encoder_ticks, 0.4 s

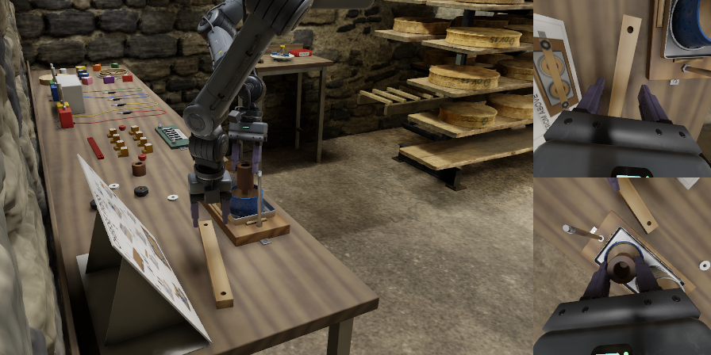R joints 45 -2 -99 86 -53 -48 -86, 256 170 163, 14 28 -95, 90 -44 0, 44. L joints 67 50 -125 89 -31 -7 -142, 368 314 97, 1 -16 -99, -100 -2 0, 61. Torso joints 732. Base. Camera 458 1302 653, -20 -89 -41, -98 22 1
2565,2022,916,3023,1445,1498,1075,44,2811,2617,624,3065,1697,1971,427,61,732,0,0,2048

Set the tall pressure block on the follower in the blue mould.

2560,2020,886,2991,1503,1516,1038,35,2811,2617,624,3065,1697,1971,427,61,732,0,0,2048
